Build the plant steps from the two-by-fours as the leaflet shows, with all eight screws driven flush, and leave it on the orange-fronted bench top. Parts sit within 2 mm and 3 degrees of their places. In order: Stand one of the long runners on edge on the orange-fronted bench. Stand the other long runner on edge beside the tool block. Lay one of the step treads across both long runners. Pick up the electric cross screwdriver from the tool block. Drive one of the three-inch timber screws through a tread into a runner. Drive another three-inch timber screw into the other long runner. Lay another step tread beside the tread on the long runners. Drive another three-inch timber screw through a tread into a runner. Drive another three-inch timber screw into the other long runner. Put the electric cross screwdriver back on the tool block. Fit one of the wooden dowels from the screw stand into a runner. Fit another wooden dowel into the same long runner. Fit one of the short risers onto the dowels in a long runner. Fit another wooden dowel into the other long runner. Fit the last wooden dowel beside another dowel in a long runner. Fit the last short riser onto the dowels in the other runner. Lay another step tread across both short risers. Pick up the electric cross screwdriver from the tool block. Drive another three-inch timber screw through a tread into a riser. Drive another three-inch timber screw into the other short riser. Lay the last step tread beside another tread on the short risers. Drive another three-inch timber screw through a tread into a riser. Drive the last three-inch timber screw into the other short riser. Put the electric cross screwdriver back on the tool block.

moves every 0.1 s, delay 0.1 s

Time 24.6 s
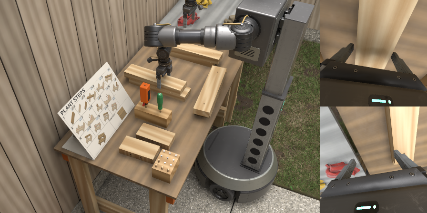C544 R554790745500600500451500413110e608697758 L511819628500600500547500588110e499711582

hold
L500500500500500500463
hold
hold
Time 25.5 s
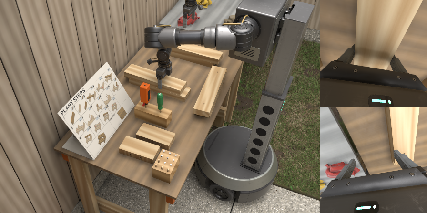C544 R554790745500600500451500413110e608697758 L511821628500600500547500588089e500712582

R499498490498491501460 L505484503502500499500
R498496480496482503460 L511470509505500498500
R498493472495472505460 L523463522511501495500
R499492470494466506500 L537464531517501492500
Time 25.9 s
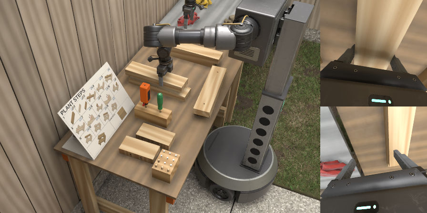C544 R553789740498600497464496407103e609697759 L514814630503600503546496588089e499710580

R498493470493462508464 L546469538522501489500
R497494471493461509500e505496503 L546472539525501488500e498509474
R497494472494460510500e506495503 L545476539526501487500e500517474
R497494473495460511500e506496503 L545475539526500487500e502523477
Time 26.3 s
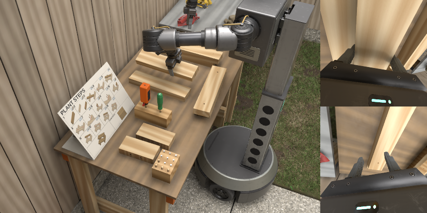C544 R552786729492599486515487402060e611696760 L531803644519593530545465582089e498709573

R498494474496460513500e507499504 L544475537524500488500e503525483
R498494475496460514500e508500504 L541476534521500490500e505525491
R498494476497460516500e508501504 L536479530517500493500e504520498
R498494476497461517500e507501503 L530483524512500495500
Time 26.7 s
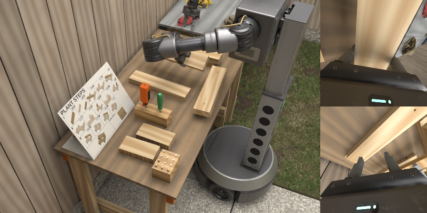C544 R551784719486596474565490425060e613695761 L547795657533577555537436567089e499718567

R498495476498461518500 L518489515507500497500
R497494476498461519500 L508494506504500499500
R498494476499463520500 L500497501
R498493475500464521500
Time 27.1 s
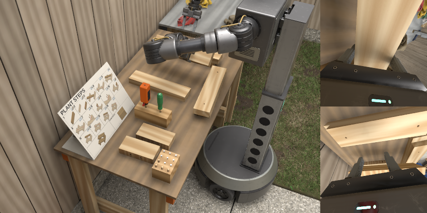C544 R550782710479590463594508467060e615696762 L553792663536571561534429562089e500722568

R498493475501464523500
R498493475501464524500e504503502
R498493475502465525500e503503502
R497493474502466525500e500503500 L500498500501500502500
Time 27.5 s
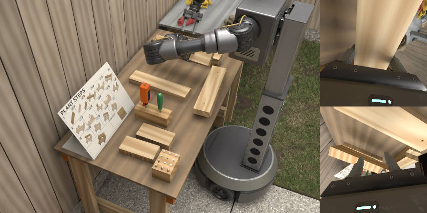C544 R549780700473584453592537514060e617698763 L553792663536571561534429562089e500722568

R497493473503469525500
R498493472503471525500 L501499499
R498492473503475523500
R498493475503478520500
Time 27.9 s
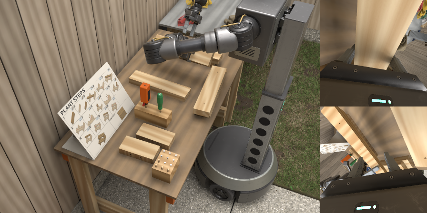C544 R547777690468576444562562549060e617699763 L553792663535571561535430562089e500722568

R499495478502483516500
R499495482502488512500
R500497489501493507500
hold
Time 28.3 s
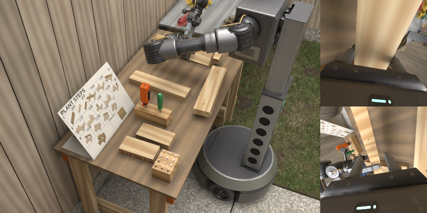C544 R546775682466572439537570561060e615701762 L553792663535571561535430562089e500722568

hold
hold
R495510491
R490521481
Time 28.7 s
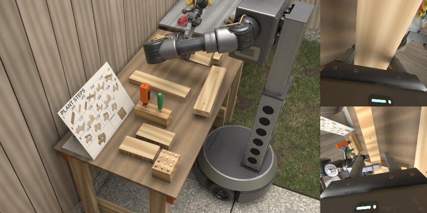C544 R546775681465571439535570562060e615702762 L553792663535571561535430562089e500722568

R487528474499500500500
R487527475e476520484
R490522479
R493517484
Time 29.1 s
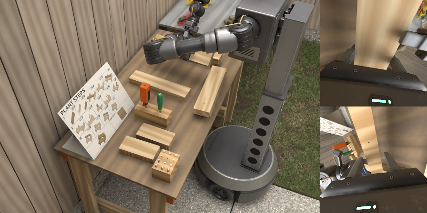C544 R541785672466571438535571561060e607709757 L553792663535571561535430562089e500722568

R496509492
R499504496
R500500500
R501500500500500500462
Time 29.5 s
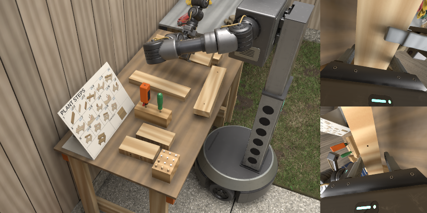C544 R540789669466571438535571561060e603712754 L553792663535571561535430562089e500722568

hold
R500499500
hold
hold
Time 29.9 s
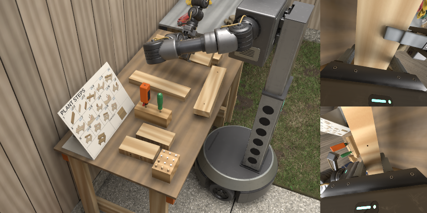C544 R540789669466571438535571561038e603713754 L553792663535571561535429562089e500722568

hold
hold
hold
L500500500501500500518
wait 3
L501500499
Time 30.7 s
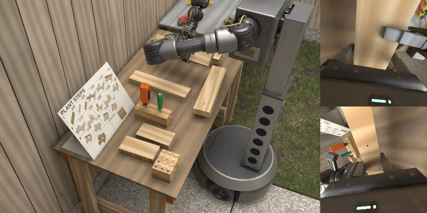C544 R540789669466571438535570562038e602713754 L553792663535570562534429561107e500723568

hold
L496491491
L488474477
R498503500504500499500 L479464464495496499500
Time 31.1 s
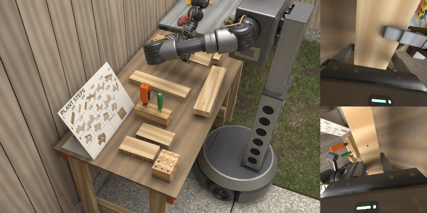C544 R540789669466571438535571562038e602713754 L553791662535570562535429561107e500722567

R494513500511498496500 L474466457488490496500
R490523500520496492500 L472473456482484494500e497452472
R487529502528494488500 L470479458478480493500
R487530504532493486500 L471483460477477493500
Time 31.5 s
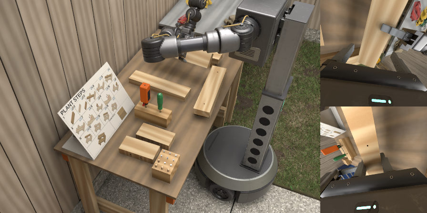C544 R538794669471580448537560571038e594710748 L544778647531576556524436573107e498707553

R488529505534493486500 L472484461476474494500
R491527505531493486500 L474484461476472495500
R493526505526494488500 L474483462476471497500
R496526504518496492500 L474484463477471499500e505462502
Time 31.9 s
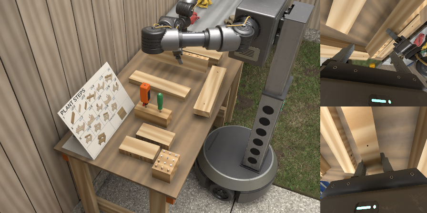C544 R533806671493598484537517591038e572703721 L533772632522589540492461592107e498692549

R498528503509498496500 L474483464478471500500
R500525502 L474483464480471501500
R501519502 L474483463482471503500
R501510500 L475483464484474504500
